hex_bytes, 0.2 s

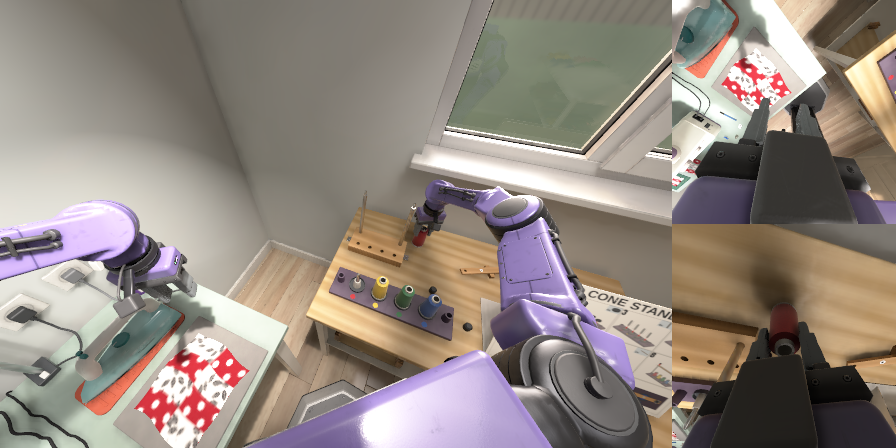R 349 705 568, 0 100 0, 100 0 2, 41. L -332 451 202, 0 100 0, 97 0 23, 40. Base. Camera 781, 0 76 65, 100 0 0

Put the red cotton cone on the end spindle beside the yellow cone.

8027FF7AB8008008009E7800800800800800800933800800800
